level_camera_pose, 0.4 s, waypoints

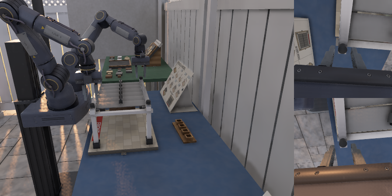R -261 366 990, 0 100 0, 99 0 11, 38. L -48 391 1437, 0 100 0, -99 0 -11, 38. Base. Camera 1428, -1 35 94, 100 2 0
R435591498500600500599500511038 L488598609500600500401500489038 B500500500

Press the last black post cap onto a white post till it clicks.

L488599609500600500401500489000
